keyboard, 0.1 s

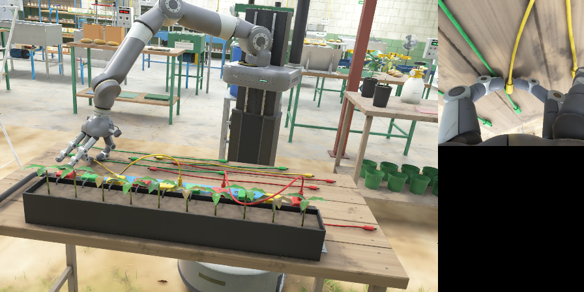R -417 564 1289, -16 99 -7, -55 -15 -82, 16, tips 0 -24 156, 30 124 157, 0 15 160, -30 125 157. Base. Camera 572, 3 34 94, 100 -9 0

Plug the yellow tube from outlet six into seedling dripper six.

> x3 middle 0 -2 0
